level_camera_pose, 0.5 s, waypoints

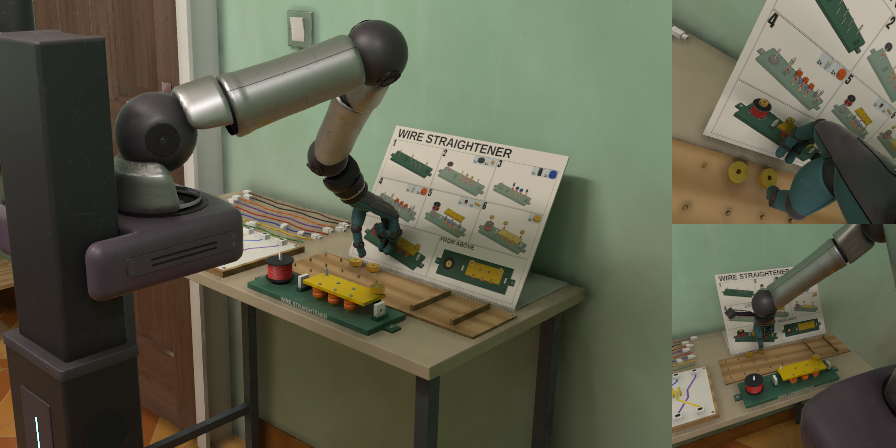R 77 584 1699, 0 100 0, 87 0 50, 36, tips 15 21 124, 24 73 125, 6 73 125, -10 41 65, -21 39 59. Base. Camera 632, 0 30 95, 100 0 0
R519646675500600500587500550036t500500500i500500500m500500500r500500500l500500500 B500500500

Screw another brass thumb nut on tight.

R519654674500600500587500550037l501500500
